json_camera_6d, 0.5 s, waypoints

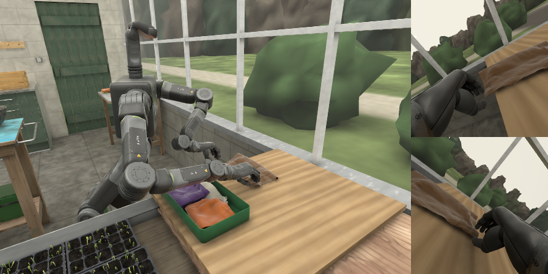R 194 192 1070, 50 69 53, 73 -66 17, 19, tips 15 30 124, 21 64 126, 4 63 125, -12 64 122, -28 66 110. L 54 119 1280, 47 78 41, -71 61 -35, 18, tips 15 -30 124, 21 -63 125, 4 -63 126, -13 -64 121, -27 -66 109. Base. Camera 1379, -4 -93 -36
{"right": {"position": [0.194, 0.192, 1.070], "rotation": [-0.473, -0.302, 0.828, 0.728, -0.662, 0.175], "gripper": 0.019, "thumb": [0.015, 0.030, 0.124], "index": [0.021, 0.064, 0.126], "middle": [0.004, 0.063, 0.125], "ring": [-0.012, 0.064, 0.122], "little": [-0.028, 0.066, 0.110]}, "left": {"position": [0.054, 0.119, 1.280], "rotation": [0.522, 0.133, -0.843, -0.715, 0.607, -0.347], "gripper": 0.018, "thumb": [0.015, -0.030, 0.124], "index": [0.021, -0.063, 0.125], "middle": [0.004, -0.063, 0.126], "ring": [-0.013, -0.064, 0.121], "little": [-0.027, -0.066, 0.109]}, "base": [0.000, 0.000, 0.000]}

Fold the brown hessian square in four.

{"right": {"position": [0.185, 0.162, 1.049], "rotation": [-0.472, -0.304, 0.828, 0.762, -0.613, 0.210], "gripper": 0.019, "thumb": [0.015, 0.030, 0.124], "index": [0.021, 0.064, 0.125], "middle": [0.004, 0.064, 0.125], "ring": [-0.013, 0.064, 0.122], "little": [-0.028, 0.066, 0.110]}, "left": {"position": [0.037, 0.089, 1.277], "rotation": [0.485, 0.103, -0.868, -0.755, 0.551, -0.356], "gripper": 0.018, "thumb": [0.015, -0.030, 0.124], "index": [0.021, -0.064, 0.126], "middle": [0.004, -0.064, 0.125], "ring": [-0.013, -0.064, 0.121], "little": [-0.028, -0.065, 0.109]}, "base": [0.000, 0.000, 0.001]}
